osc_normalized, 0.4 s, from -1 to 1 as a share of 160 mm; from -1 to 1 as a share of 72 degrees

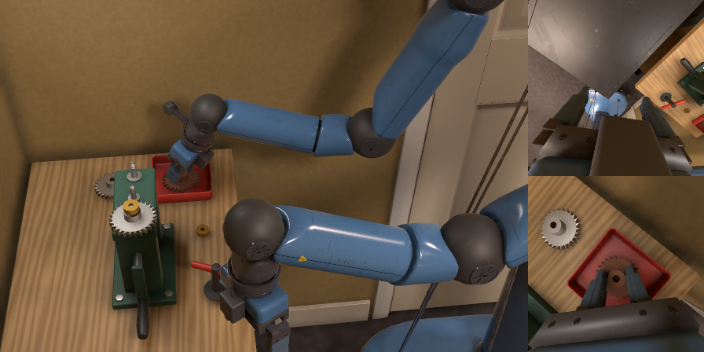R 438 -611 33, 14 -38 -91, -94 -35 0, 36. L 637 -46 251, 0 0 -100, 0 -100 0, 94. Base. Camera 987 454 1142, -43 -59 -69, -81 58 1

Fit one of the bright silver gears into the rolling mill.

[0.002, -0.001, 0.055, 0.000, 0.000, 0.000, 0.16, 0.000, 0.000, 0.000, 0.000, 0.000, 0.000, -1.00, 0.000, 0.000, 0.000]
